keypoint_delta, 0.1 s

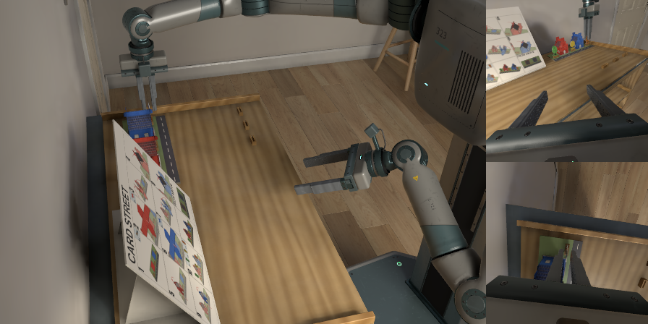R -279 834 1332, 0 100 0, 97 0 24, 18. L 154 839 1014, -87 42 26, 29 0 96, 100. Base. Camera 908, 0 62 79, 100 0 0

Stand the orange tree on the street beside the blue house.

R499491500 L500500500500500500500500500 B500500500
